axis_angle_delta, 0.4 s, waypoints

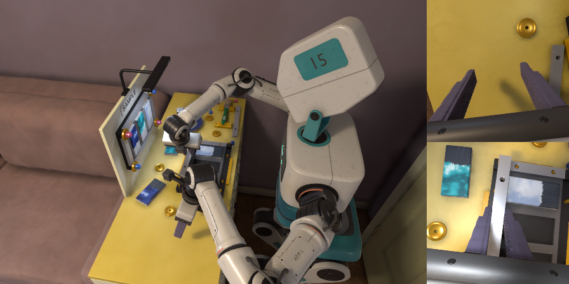R 497 -54 73, 1 -45 -89, -100 -3 0, 21. L 432 254 82, 26 -2 -97, -7 -100 0, 75. Base. Camera 241 694 884, 15 -71 -69, -98 -20 0

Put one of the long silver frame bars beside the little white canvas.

right position: 0.9 1.2 -1.8; rotation: 0.35 -0.81 0.47 0.7; gripper: 0.0
left position: 0.0 0.0 0.0; rotation: -0.14 -0.95 0.27 0.4
base: 0.0 0.0 0.0
